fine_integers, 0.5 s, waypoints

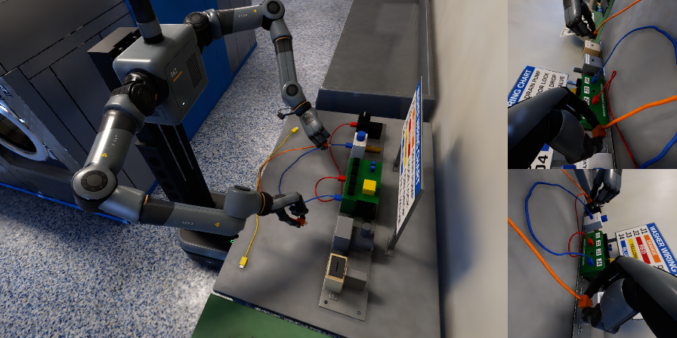R 582 -317 90, 57 -16 -81, 47 87 16, 5, tips 16 31 123, 25 59 125, 6 45 63, -14 43 57. L 604 21 92, 60 7 -80, -34 93 -17, 4, tips 16 -33 123, 25 -61 124, 6 -45 63, -14 -43 57. Camera 673 -764 844, -29 61 -74, 95 30 -13
58176,-31659,8975,6768,24182,-14,452,1624,3127,12296,2462,5946,12464,560,4513,6307,-1357,4304,5658,60434,2076,9159,-4980,24476,-666,366,1590,-3278,12291,2479,-6117,12435,560,-4472,6324,-1354,-4269,5654

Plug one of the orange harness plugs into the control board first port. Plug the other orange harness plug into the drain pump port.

63056,-30562,7210,3543,24769,1096,0,1983,5127,11625,2261,3931,11608,560,4463,6342,-1344,4265,5656,63959,-5017,7261,-2236,24932,-1605,0,1985,-5183,11642,2375,-4263,11656,560,-4473,6362,-1342,-4263,5667
